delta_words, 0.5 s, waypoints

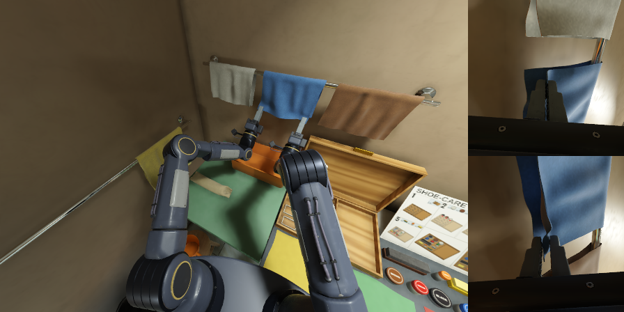R 303 376 588, 39 -64 66, -32 -77 -56, 10. L 128 371 681, 38 -64 66, -32 -77 -55, 2. Base. Head 15 45. Camera 736, 0 71 70, 100 0 0

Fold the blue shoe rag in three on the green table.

R left 4 up 4 near 7 tipnear 2 ccw 2 tipleft 1 close 3 L left 3 up 2 near 5 tipnear 2 cw 1 tipleft 1 open 1 B500500500 E501500
